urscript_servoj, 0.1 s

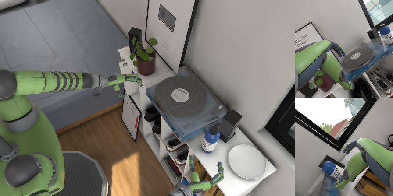R joints -95 -74 -110 98 -61 -15 51, 721 -504 135, 73 68 -12, 68 -73 1, 108, tips 15 -21 142, 23 102 144, 6 102 144. L joints -84 66 -68 130 -6 -40 47, 612 -19 199, 53 -12 -84, -82 18 -54, 102, tips 15 18 143, 23 -99 144, 6 -100 143. Torso joints 477. Camera 317 -763 1158, 28 54 -79, 87 -49 -3
servoj([-1.6567, -1.2901, -1.9148, 1.7111, -1.0590, -0.2558, 0.8887]) # right
rq_move(23) # right
set_thumb([0.015, -0.021, 0.142]) # right
set_index([0.023, 0.102, 0.144]) # right
set_middle([0.006, 0.102, 0.144]) # right
servoj([-1.4650, 1.1460, -1.1930, 2.2689, -0.0981, -0.6902, 0.8198]) # left
rq_move(35) # left
set_thumb([0.015, 0.018, 0.143]) # left
set_index([0.023, -0.099, 0.144]) # left
set_middle([0.006, -0.100, 0.143]) # left
set_torso([0.477])

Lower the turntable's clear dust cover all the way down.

servoj([-1.6575, -1.2887, -1.9164, 1.7110, -1.0570, -0.2570, 0.8878]) # right
rq_move(22) # right
servoj([-1.4784, 1.1382, -1.1971, 2.2807, -0.0978, -0.6845, 0.8162]) # left
